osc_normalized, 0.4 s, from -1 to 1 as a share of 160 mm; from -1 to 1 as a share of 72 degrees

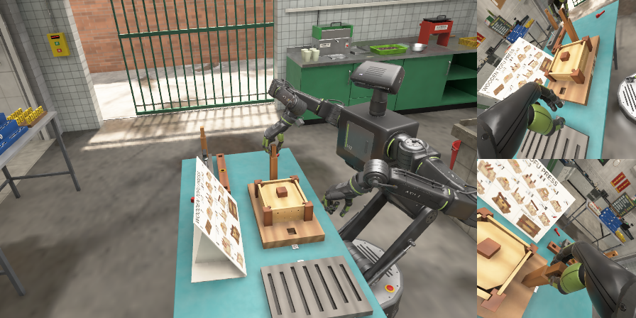R 414 -172 220, 0 -3 -100, 97 -23 1, 15, tips 15 32 124, 24 62 125, 6 62 125, -10 42 56, -22 41 51. L 403 269 196, 0 1 -100, -50 87 1, 19, tips 15 -30 125, 24 -64 126, 6 -64 125, -10 -41 66, -22 -39 59. Base. Camera 997 945 903, -30 -82 -49, -92 38 -6

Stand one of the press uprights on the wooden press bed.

[0.007, -0.001, -0.113, 0.000, 0.000, 0.000, 1.00, -0.002, -0.011, 0.004, 0.000, 0.000, 0.000, 0.000, 0.000, 0.000, 0.000, 0.000, 0.000, 0.000, 0.000, 0.000, 0.000, 0.000, 0.000, 0.000, 0.000, 0.000, 0.60, 0.000, 0.000, 0.000, 0.000, 0.000, 0.000, 0.000, 0.000, 0.000, 0.000, 0.000, 0.000, 0.000, 0.000, 0.000, 0.000, 0.000, 0.000]
